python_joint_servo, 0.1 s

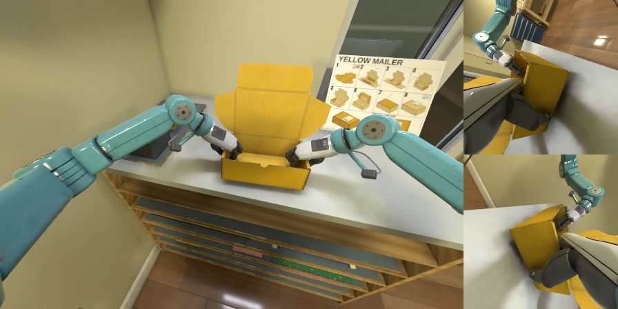R joints 77 32 -65 81 92 -60 -66, 600 -90 912, 38 9 -92, -13 99 4, 10, tips 19 34 124, 21 58 124, 4 60 124. L joints 70 39 -56 92 82 -64 -57, 586 141 913, 40 0 -92, 1 100 1, 5, tips 19 -40 123, 23 -60 124, 5 -61 124. Torso joints 255. Base. Head 14 43. Camera 170 20 1315, 71 18 -68, 25 -97 0
right.servo_j([1.349, 0.563, -1.135, 1.421, 1.603, -1.045, -1.154])
right.gripper.move(0.010)
right.move_thumb(0.019, 0.034, 0.124)
right.move_index(0.021, 0.058, 0.124)
right.move_middle(0.004, 0.060, 0.124)
left.servo_j([1.229, 0.684, -0.985, 1.600, 1.431, -1.109, -1.000])
left.gripper.move(0.005)
left.move_thumb(0.019, -0.040, 0.123)
left.move_index(0.023, -0.060, 0.124)
left.move_middle(0.005, -0.061, 0.124)
torso.move(0.255)
base.move(0.000, 0.000, 0.000)
head.move(0.251, 0.748)

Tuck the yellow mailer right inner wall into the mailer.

right.servo_j([1.391, 0.534, -1.150, 1.381, 1.614, -1.115, -1.122])
right.gripper.move(0.008)
right.move_thumb(0.019, 0.035, 0.123)
right.move_index(0.021, 0.058, 0.123)
right.move_middle(0.004, 0.059, 0.124)
left.servo_j([1.256, 0.657, -0.980, 1.542, 1.493, -1.169, -1.015])
left.gripper.move(0.000)
left.move_thumb(0.020, -0.051, 0.119)
left.move_index(0.021, -0.048, 0.119)
left.move_middle(0.005, -0.062, 0.124)
